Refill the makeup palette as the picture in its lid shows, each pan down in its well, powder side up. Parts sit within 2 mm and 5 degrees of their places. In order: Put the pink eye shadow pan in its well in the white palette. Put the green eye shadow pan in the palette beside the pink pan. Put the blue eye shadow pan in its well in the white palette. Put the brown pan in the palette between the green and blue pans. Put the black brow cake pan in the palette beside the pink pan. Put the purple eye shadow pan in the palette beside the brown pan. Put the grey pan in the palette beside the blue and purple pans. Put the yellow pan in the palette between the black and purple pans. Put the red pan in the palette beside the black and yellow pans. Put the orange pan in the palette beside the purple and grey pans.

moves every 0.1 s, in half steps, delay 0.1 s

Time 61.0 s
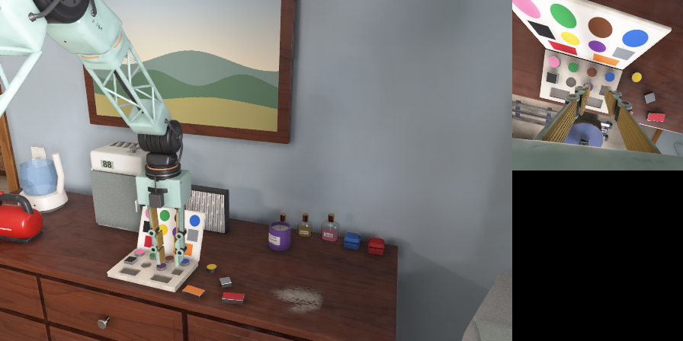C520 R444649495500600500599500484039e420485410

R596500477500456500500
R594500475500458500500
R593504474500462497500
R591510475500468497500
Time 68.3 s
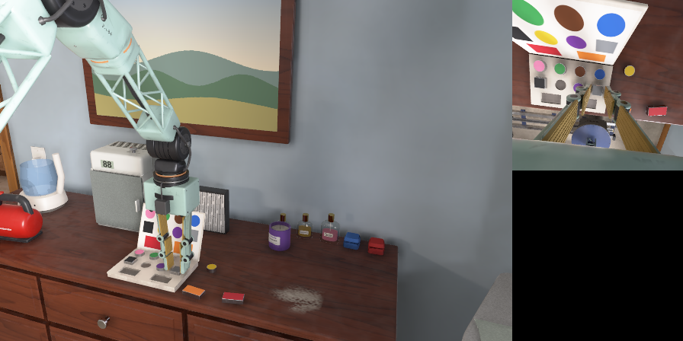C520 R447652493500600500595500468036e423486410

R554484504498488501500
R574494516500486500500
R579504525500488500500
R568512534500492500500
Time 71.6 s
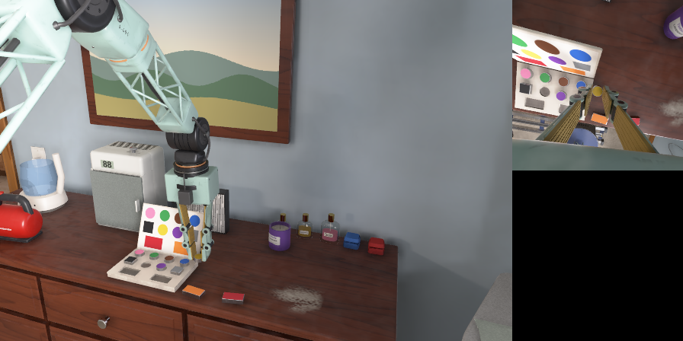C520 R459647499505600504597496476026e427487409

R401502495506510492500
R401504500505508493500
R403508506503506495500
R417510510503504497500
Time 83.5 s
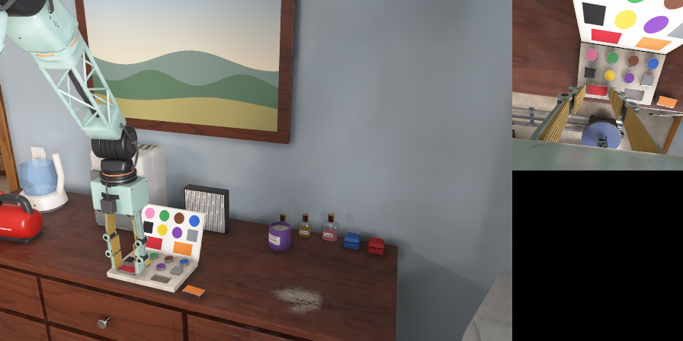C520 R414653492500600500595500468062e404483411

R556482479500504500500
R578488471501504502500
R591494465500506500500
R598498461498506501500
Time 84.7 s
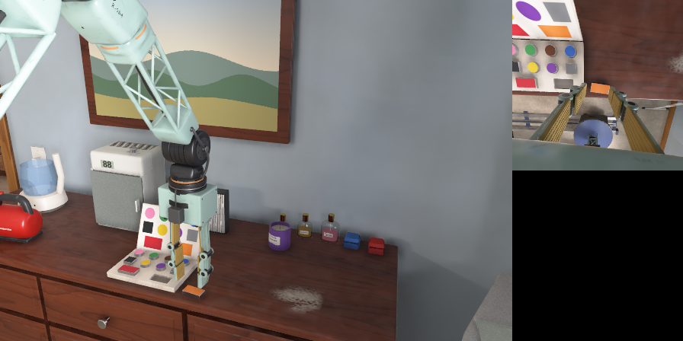C520 R461651474499600500591501459059e432479400

R503514500
R498510501
R498506501
hold
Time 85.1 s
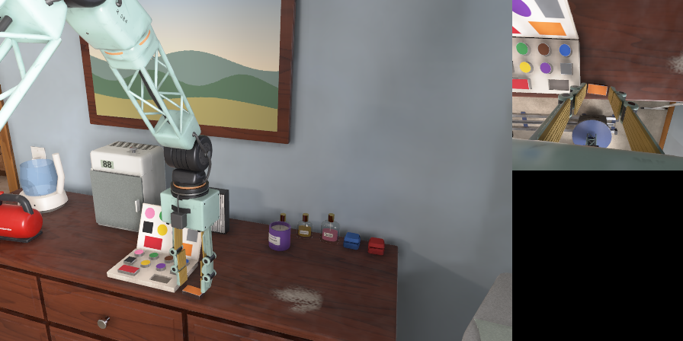C520 R461653474500600500591500459059e433480401

R500502500
hold
hold
R499508498
R499516498
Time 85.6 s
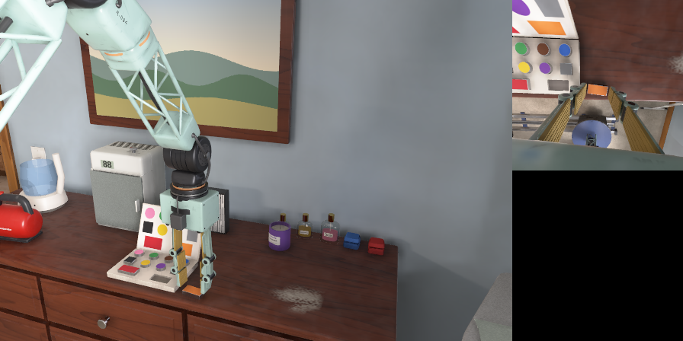C520 R461654474500600500591500459059e433480401

R499518498
R500512500500500500489
R500506500
R501504502
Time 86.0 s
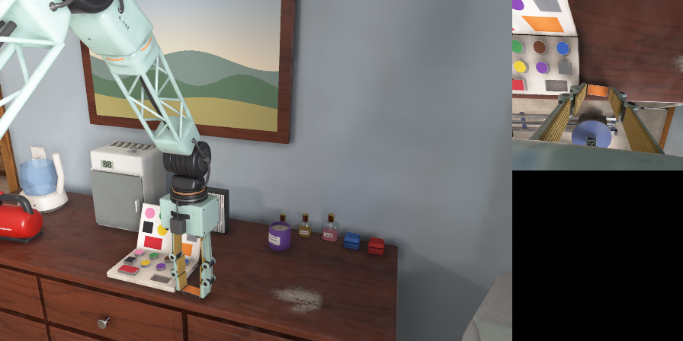C520 R461657473500600499591500459059e433482403

hold
hold
R500502500500500500492
hold
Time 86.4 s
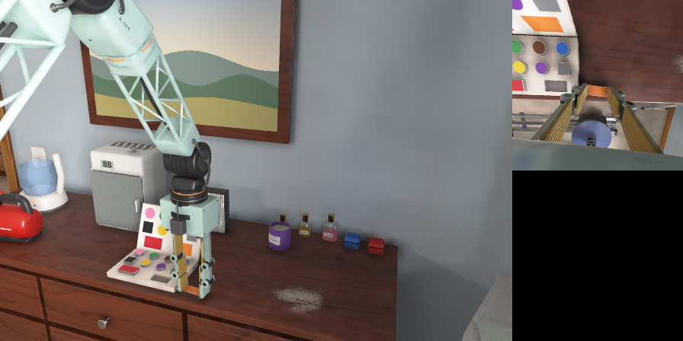C520 R461657473500600499591500459053e433482403

hold
R500494500
R500484500
R496472501502500499500
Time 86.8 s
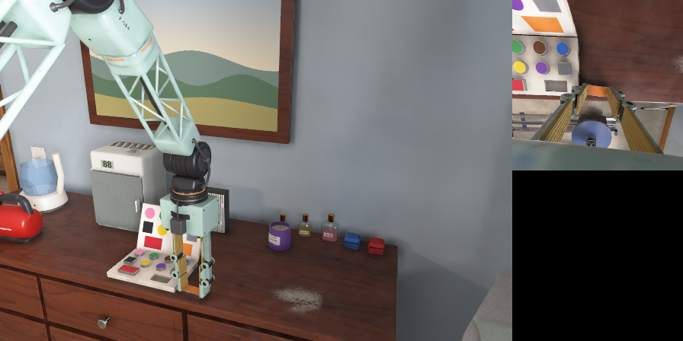C520 R461656473500600499591500459053e433482403

R488464505503498497500
R468462511506494492500
R447468521508490488500
R428482529510490487500
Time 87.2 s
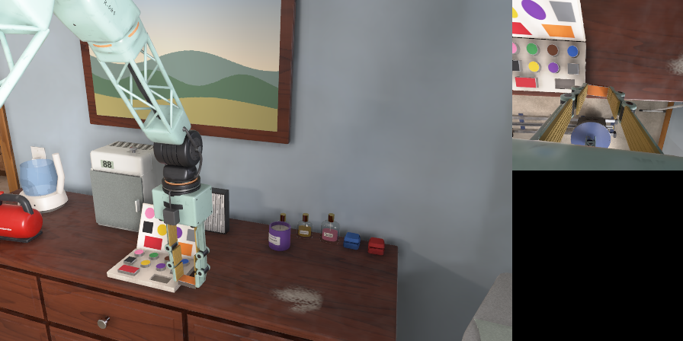C520 R457649475503600503592498461053e429477399

R419496534510490487500
R425506532506492492500
R440508528505496496500
R465512517
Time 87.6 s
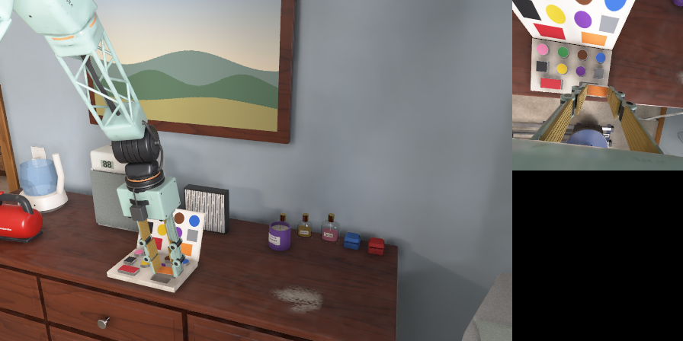C520 R440649483513599509594491467053e413474401

R481512508
R494508502
hold
R500502500
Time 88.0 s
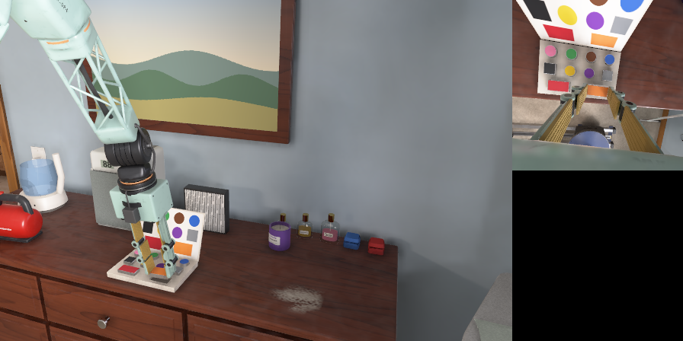C520 R437651484512599510594492467053e412475402

hold
hold
hold
R500506500
R499512498
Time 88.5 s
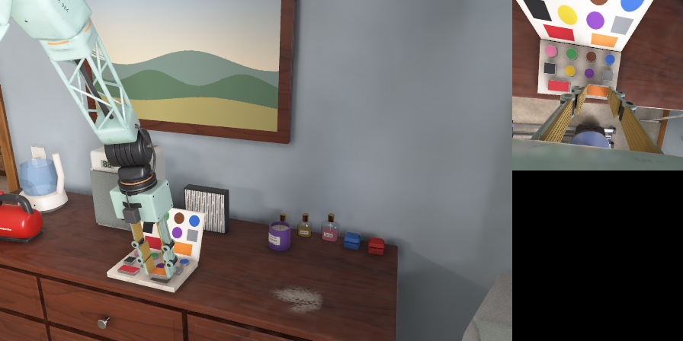C520 R437651484511599510594492467053e412475402

R497510497
R496506495498500501500
R499504498494500505500
R503508503489500512500
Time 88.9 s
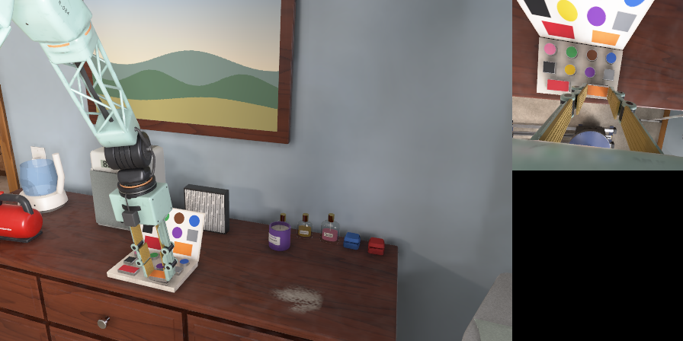C520 R436653483511599509594493467053e412476403

R504508505487500516500
R504508505490500516500
hold
R501502502498500504500
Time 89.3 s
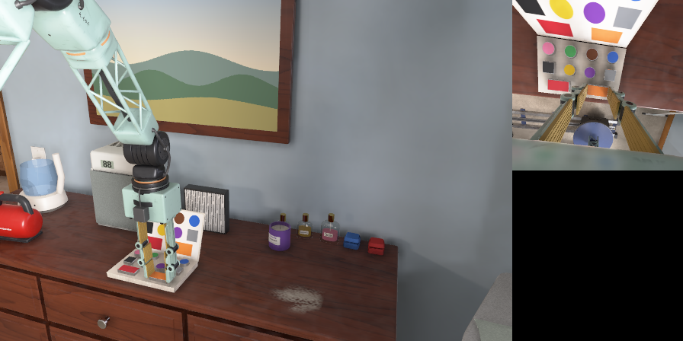C520 R437654484500600500594500467053e418482407

R500500500
hold
R500500500
hold
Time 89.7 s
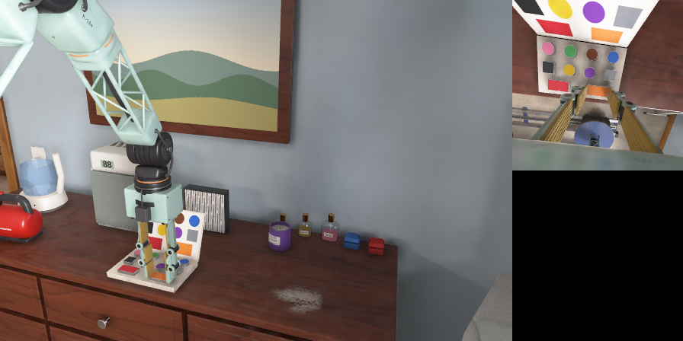C520 R437654484500600500594500467053e418482408

R500500500500500500510
R500500500500500500509
hold
hold
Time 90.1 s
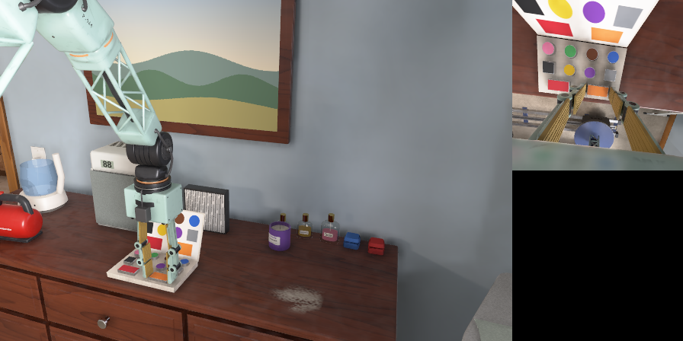C520 R437654484500600500594500467062e418482407

hold
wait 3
R500494500
R500488500
R498478501
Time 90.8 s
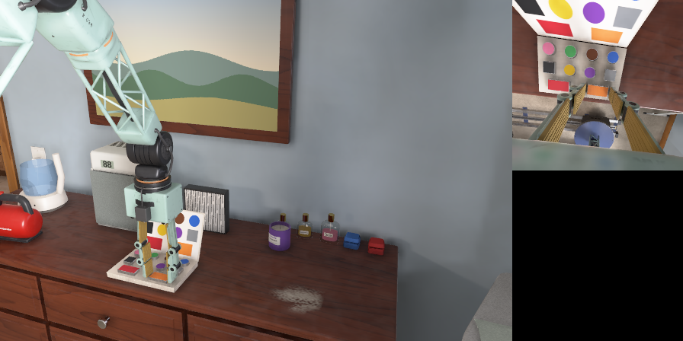C520 R437653484500600500594500467062e418482407

R497470503500500500540
R492460506500500500540
R486456512500500500540
R480454517500500500540
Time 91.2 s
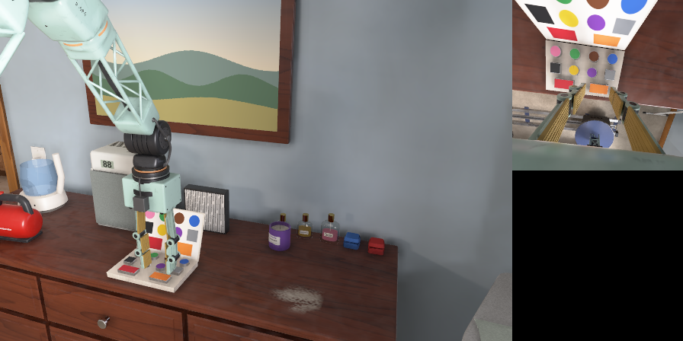C520 R436646485500600500594500467068e417478404

R476452518498500501540
R476452521498500501540
R476456521500500500540
R479460518500500500540
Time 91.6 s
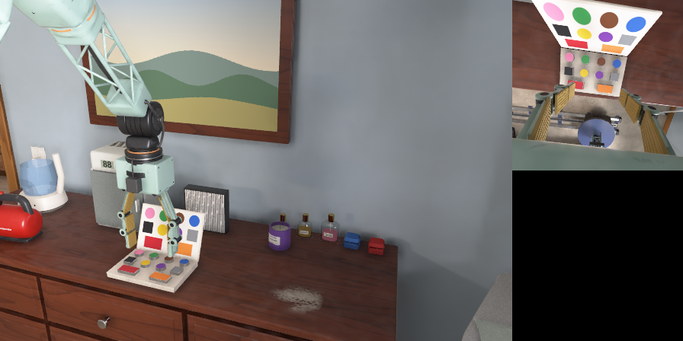C520 R431636489500600500594500467121e413475402

R480464517500498500540
R485476513498500501533
R489486509
R495494504
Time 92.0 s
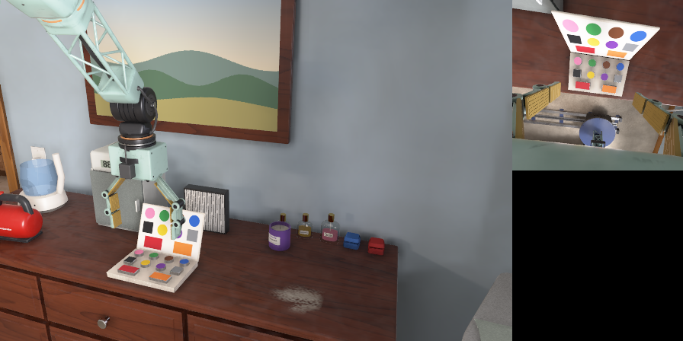C520 R427629492500600500594500467176e410473400

hold
hold
hold
hold
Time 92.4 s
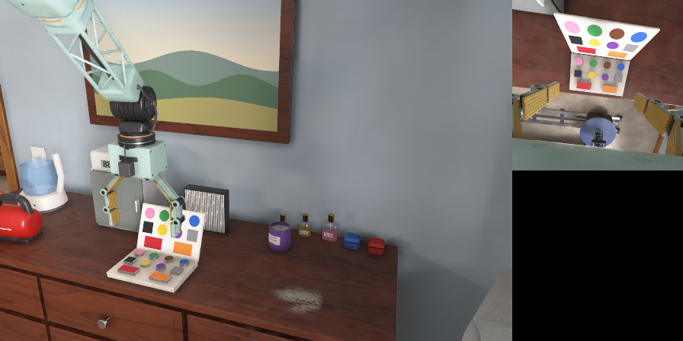C520 R427629493500600500594500467176e410473400

hold
hold
hold
hold
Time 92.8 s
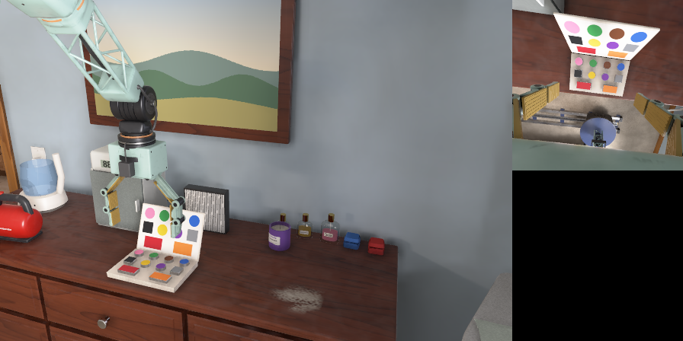C520 R427629493500600500594500467176e410473400

hold
hold
hold
hold
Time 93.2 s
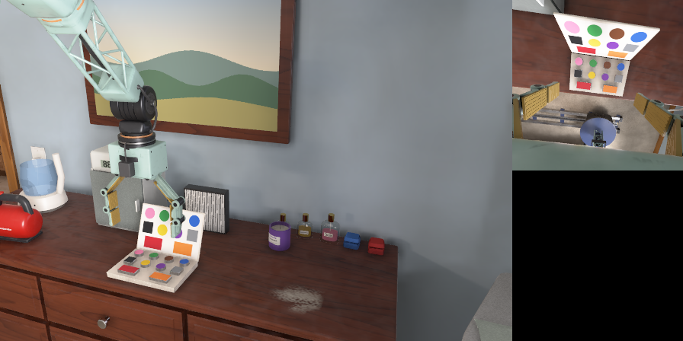C520 R427629493500600500594500467176e410473400

done
